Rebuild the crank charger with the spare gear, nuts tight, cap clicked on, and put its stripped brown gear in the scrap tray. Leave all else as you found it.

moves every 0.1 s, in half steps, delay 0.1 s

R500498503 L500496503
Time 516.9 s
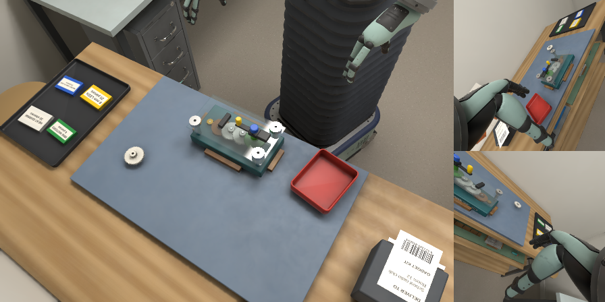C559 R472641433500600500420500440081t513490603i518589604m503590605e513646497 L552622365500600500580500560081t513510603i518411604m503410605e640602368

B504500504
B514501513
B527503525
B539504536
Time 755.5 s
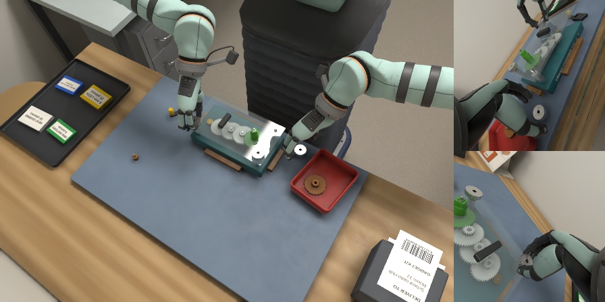C559 R465657361501600499461500408020t511523604i518555605m503556605e418598432 L524670349500600500582500557054t513494604i518428605m503428605e611608336

hold
hold
R497496503501504501500t509521492i499486495m500492497 L500506503t500497500i500502500m500502500
R496496504t504509498i500494498m500496499 L500516503t500491500i500508500m500507500
Rt499500500i500501500m500501500 L500516503t500486500i500513500m500512500
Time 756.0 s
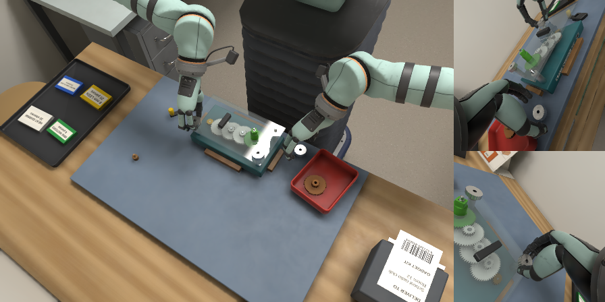C559 R465657362501600500461500408021t512523604i518555605m503556605e418598432 L524672349500600500582500557049t513492604i518430605m503430605e611609337

Rt499499500 L500512503t500487500i500513500m500512500
Rt500498500i499502500m500502500 L500506503t500490500i500512500m500512500
R497494503499502501500t500498500i499501500m500502500 Lt500491500i500510500m500510500
R500482503499500501500t500495500i499503500m500505500 Lt500493500i500504500m500505500
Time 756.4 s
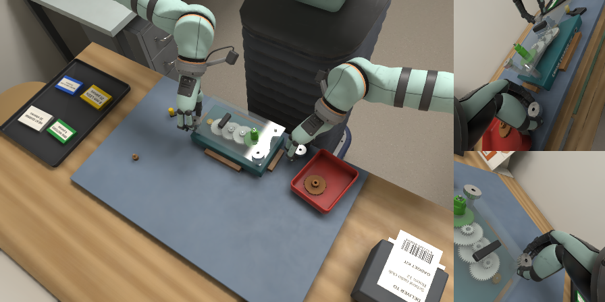C559 R464657362500600500460500408025t511520604i518558606m503558605e418598432 L524674349500600500582500557023t513479604i518443606m503444605e611611337

R500468506500494500500t501491500i500510500m500510500 L500498503t500501500i500501500m501500500
R492464520500482500500t502486500i500516499m500514500 Lt501495498i499504498m500501499
R484472537500468500500i500512500 Lt501488496i499509497m500503498
R478490553500462500500 Lt502484495i499511496m500505498
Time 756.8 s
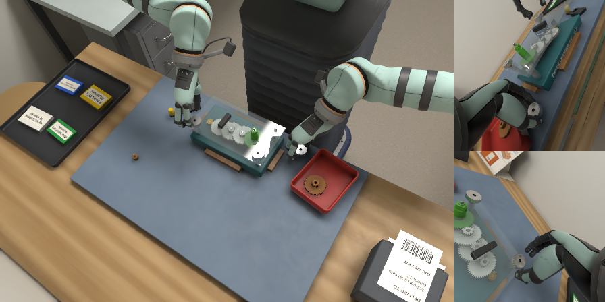C559 R463651366500600500473500404050t512509605i518572605m503571605e414592438 L524674349500600500582500557022t513479604i518444605m503445605e611611337

R472508562500462500500
R472524562501462499500 Li500511497m500505499
R475536559501462499500
R480546547500464500500
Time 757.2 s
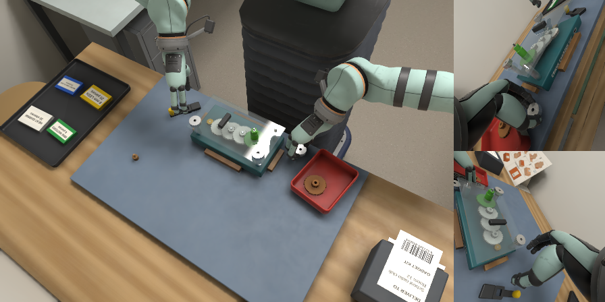C559 R457655377500600500498500400055t513506605i518573606m503573605e409589455 L524674349500600500582500557021t513478604i518444605m503445605e611611337

R484552537500464500500 Li499511497
R489544523500462500500
R495530509500466500500e498484490
R499514501500480500500
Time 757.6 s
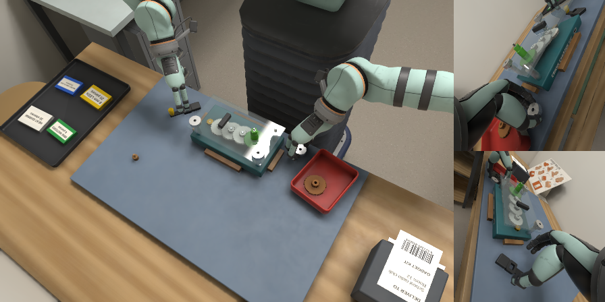C559 R454666384500600500529500404055t512506605i518573606m503573605e409588459 L524674349500600500582500557021t513478604i518445605m503446605e611611337

R501502501
hold
hold
hold
hold
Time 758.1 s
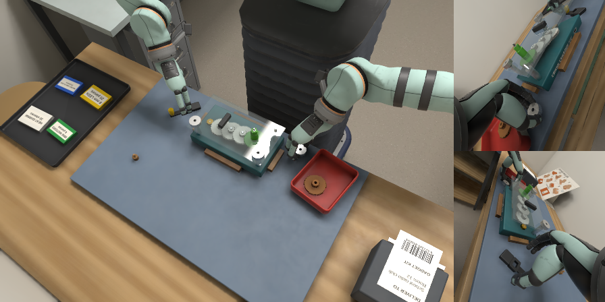C559 R454667384500600500532500405055t512506605i518573606m503573605e409587458 L524674349500600500582500557021t513478604i518445605m503446605e611611337

hold
R503498500 L500496500
hold
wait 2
L501496501
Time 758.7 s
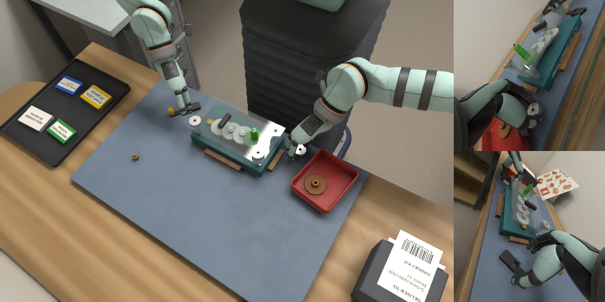C559 R454667384500600500532500405055t512506605i518573606m503573605e409587458 L524674349500600500582500557021t513478604i518445605m503446605e611610337

L501484501500494500500
L501468501500486500500
L497456503499476501500
L493450504500468500500
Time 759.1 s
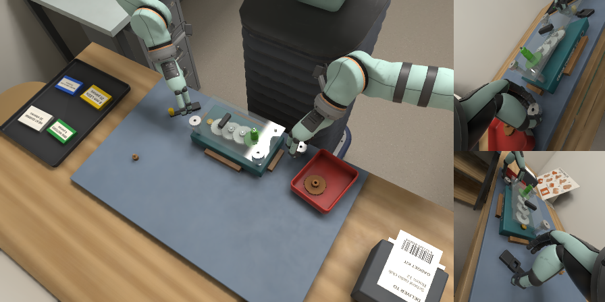C559 R454667384500600500532500405055t512506605i518573606m503573605e409587458 L524667349500600500574500568021t513478604i518445605m503446605e610611337

L488450507500464500500
L480450509500464500500e447524495
L475456512500464500500e435530497
L469462515499464499500e424538505
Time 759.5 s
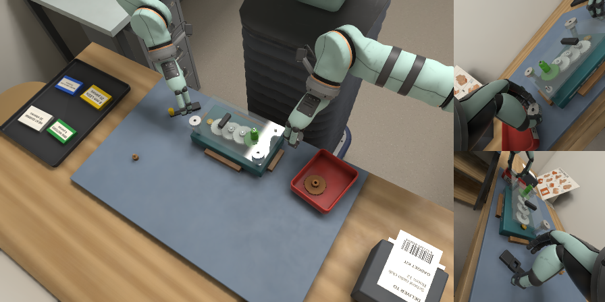C559 R454667384500600500532500405055t512506605i518573606m503573605e409587458 L519657351499600501552500585021t513478604i518445605m503446605e600616336

L462470517499464499500t500486497m501505498
L458480518499464499500
R503498503 L465492517499464499500e422538525
L476500514500468500500e438516513
